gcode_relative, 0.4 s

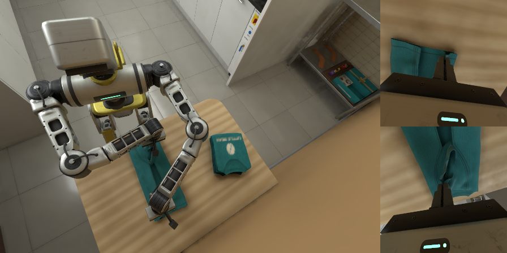R 262 108 876, -3 -10 -99, 12 -99 10, 2. L 578 70 846, 20 -5 -98, 12 -99 7, 3. Base. Camera 567 88 1768, -35 24 -91, 32 94 12

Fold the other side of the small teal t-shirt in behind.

T1 G91 G1 X-0.5 Y11.2 Z-24.3 A-0.7 B-0.3 C0.1 S3.1
T2 G91 G1 X-0.2 Y4.1 Z-9.9 A-0.4 B-0.4 C0.0 S2.5
